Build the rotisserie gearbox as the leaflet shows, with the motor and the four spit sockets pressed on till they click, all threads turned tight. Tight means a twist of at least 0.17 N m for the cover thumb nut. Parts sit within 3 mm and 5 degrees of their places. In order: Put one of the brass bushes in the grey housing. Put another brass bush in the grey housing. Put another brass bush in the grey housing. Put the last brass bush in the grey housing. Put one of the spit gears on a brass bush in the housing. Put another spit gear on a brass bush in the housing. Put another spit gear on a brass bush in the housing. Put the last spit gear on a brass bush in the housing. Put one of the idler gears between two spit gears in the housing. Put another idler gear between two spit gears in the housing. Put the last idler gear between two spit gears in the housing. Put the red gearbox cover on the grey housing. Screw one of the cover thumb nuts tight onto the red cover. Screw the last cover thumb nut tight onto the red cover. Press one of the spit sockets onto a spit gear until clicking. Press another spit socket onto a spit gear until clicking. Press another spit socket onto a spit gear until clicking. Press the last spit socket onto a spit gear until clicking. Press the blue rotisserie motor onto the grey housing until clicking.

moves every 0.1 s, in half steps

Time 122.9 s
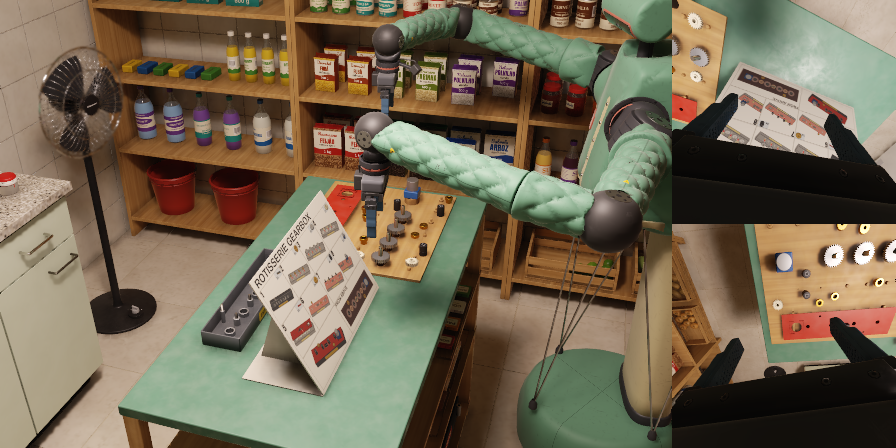C530 R537707773500600500481500402110e607669878 L520711619500600500482500402110e627673554

R504498501 L504496501
R504494501 L504492501
R504486501e490494491 L503484503e485486508
R501474502e492482491 L501474502e485474508
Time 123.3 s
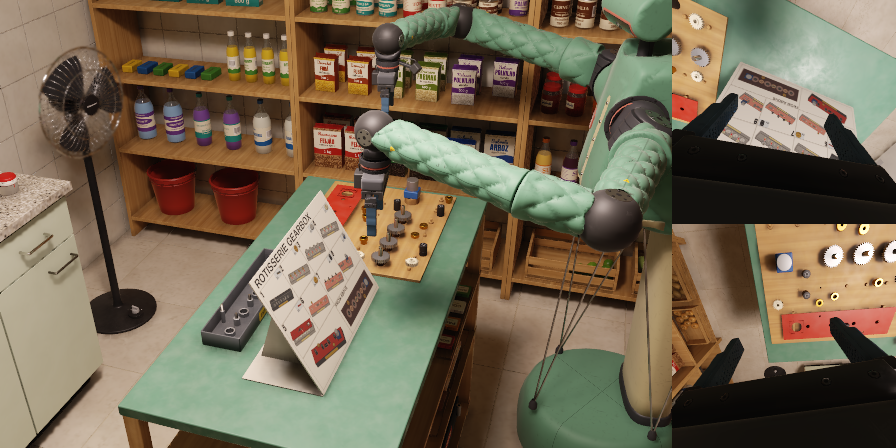C530 R537705773500600500482500402110e607668878 L520709619500600500482500402110e627673554

R503462503e492470491 L503462503e487462509
R503456503e491470489 L504454501e485462508
R504444501e491462489 L504444501e485456508
R504450501e491462489 L504450501e485454508
